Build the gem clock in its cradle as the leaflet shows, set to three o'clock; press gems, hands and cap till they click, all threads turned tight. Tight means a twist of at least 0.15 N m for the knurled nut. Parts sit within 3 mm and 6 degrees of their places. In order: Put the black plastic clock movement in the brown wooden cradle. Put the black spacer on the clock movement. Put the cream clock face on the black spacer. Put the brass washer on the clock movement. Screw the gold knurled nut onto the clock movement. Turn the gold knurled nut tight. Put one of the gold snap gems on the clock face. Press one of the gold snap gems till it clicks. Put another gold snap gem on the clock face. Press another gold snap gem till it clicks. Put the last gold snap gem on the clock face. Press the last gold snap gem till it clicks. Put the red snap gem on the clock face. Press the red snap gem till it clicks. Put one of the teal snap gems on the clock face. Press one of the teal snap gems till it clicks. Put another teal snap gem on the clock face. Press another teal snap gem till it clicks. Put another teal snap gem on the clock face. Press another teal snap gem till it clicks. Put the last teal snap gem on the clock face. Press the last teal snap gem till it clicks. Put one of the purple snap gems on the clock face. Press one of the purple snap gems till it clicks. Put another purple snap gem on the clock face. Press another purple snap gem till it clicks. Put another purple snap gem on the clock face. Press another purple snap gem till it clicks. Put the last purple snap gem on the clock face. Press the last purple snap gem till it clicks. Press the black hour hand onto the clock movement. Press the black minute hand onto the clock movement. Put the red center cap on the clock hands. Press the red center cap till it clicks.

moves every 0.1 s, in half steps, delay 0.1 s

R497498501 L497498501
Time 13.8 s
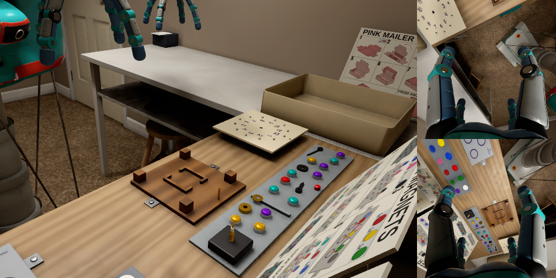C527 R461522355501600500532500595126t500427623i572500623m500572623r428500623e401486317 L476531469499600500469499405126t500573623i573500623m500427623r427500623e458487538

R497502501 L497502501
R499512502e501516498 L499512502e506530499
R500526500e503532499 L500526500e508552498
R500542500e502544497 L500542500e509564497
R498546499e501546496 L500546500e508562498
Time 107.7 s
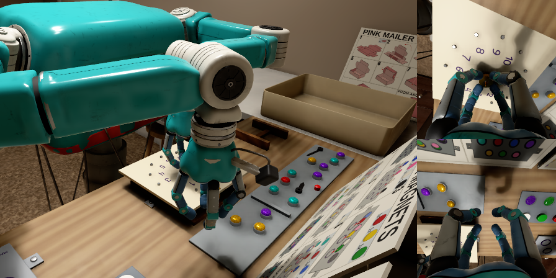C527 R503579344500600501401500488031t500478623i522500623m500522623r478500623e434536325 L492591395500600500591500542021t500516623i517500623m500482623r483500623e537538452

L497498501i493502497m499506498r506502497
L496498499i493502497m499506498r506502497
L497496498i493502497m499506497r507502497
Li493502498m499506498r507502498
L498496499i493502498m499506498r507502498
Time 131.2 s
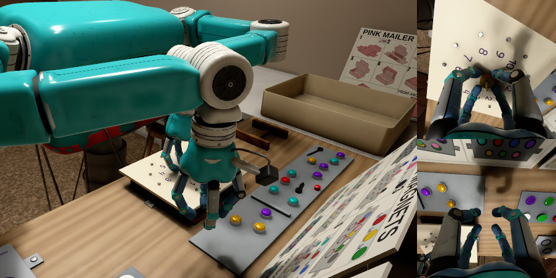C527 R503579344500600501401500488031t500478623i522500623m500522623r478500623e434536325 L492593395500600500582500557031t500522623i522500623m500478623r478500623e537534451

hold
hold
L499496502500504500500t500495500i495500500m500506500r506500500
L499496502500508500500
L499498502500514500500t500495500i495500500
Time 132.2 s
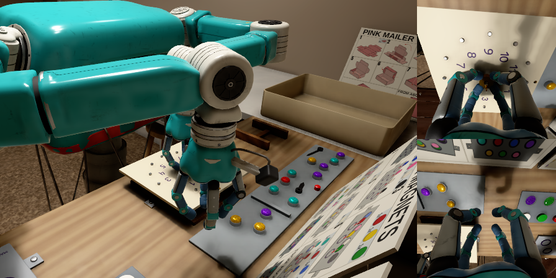C527 R503580344500600501401500488031t500478623i522500623m500522623r478500623e434536325 L492593395500600501600500503020t500517622i517500622m500483622r483500622e537535451

L499496502500620500500t500491496i487500494m500514494r514500494
L499496502500618500500i487500493m500514493r514500493
L499496502500620500500t500492496i488500494m500513494r513500494
L499496502500620500500i489500494m500512494r512500494
L499496502502618501500t500491496i488500494m500514493r514500493
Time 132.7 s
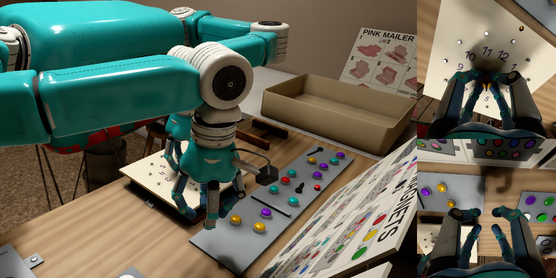C527 R503579344500600501401500488031t500478623i522500623m500522623r478500623e434536325 L492593395500600500546500411019t500516622i516500622m500484623r484500623e537535451

L497496501502620501500t500493496i490500495m500512494r512500494
L497496501500620500500
L499496502500620500500t500492496i489500494
L499496502500618500500m500513494
L499496502500618500500t500491496i487500494m500514493r513500493
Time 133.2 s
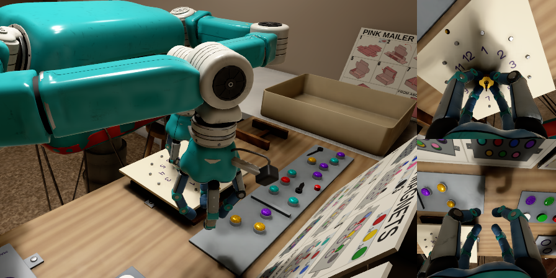C527 R503579344500600501401500488031t500478623i522500623m500522623r478500623e434536325 L492593395500600501440501420020t500516622i517500622m500484623r484500622e537536451

L499496502500618500500i488500495m500513494r513500494
L499496502502620501500t500492496i488500494
L497496501502620501500
L497496501500620500500i488500494r512500494
L499496502500618500500
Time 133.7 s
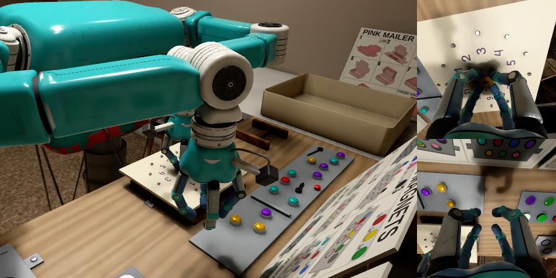C527 R503580344500600501401500488031t500478623i522500623m500522623r478500623e434536325 L492593395500600501402500518019t500516622i516500622m500484623r484500623e537536451

L499496502502618501500
L499496502502620501500
L499496502500620500500t500491496i487500494m500514493r514500493
L499496502500620500500t500492496i488500494r513500493
L497496501502620501500t500493497i489500495m500512494r512500494
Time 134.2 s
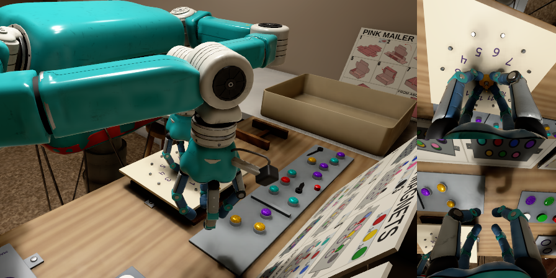C527 R503580344500600501401500488031t500478623i522500623m500522623r478500623e434536325 L492593395500600500474500596019t500516622i516500622m500484623r484500623e537536451

L497496501502618501500
L499496502500610500500
L499496502500570500500
L499496502500526500500
hold
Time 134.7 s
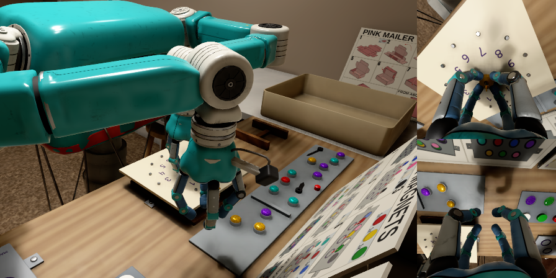C527 R503579344500600501401500488031t500478623i522500623m500522623r478500623e434536325 L492593395500600501556500583020t500517622i517500622m500484622r484500623e537537451

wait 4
Li490500495
hold
hold
L499496502500494500500t500496498i495500497m500506497r506500497
L499496502500486500500t500501500i499500500m500501500r501500500
L499496502500476500500t500502500i501500500m500499500r499500500
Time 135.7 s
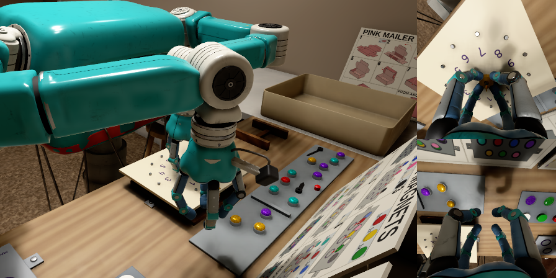C527 R503580344500600501401500488031t500478623i522500623m500522623r478500623e434536325 L492593395500600500555500584020t500517622i517500622m500484623r484500623e537537451

L499496502500464500500t500503500i503500500m500497500r497500500
L499494502500432500500
L499494502498402499500
L497496501498390499500
L497498501500386500500t500501500i501500500m500498500r498500500
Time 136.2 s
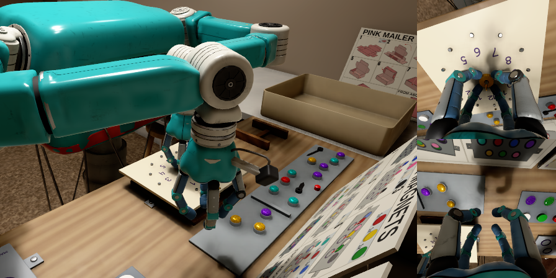C527 R503579344500600501401500488031t500478623i522500623m500522623r478500623e434536325 L492592395500600500496500600026t500520622i520500622m500480623r480500623e537536451

L499498502500386500500i502500500
L499496502500386500500t500502501i502500501e502506501
L499496502498386499500
L499498502498386499500
L500498500500386500500m500499500r499500500
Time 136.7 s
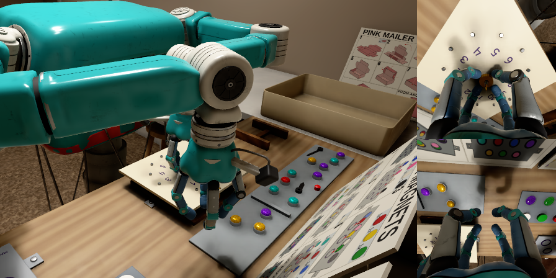C527 R503580344500600501401500488031t500478623i522500623m500522623r478500623e434536325 L492592395500600500416500554030t500522623i522500623m500479623r479500623e537536451

L499498502500386500500
L497498501500386500500
L497496501498386499500
L499496502498386499500
L499498502500386500500
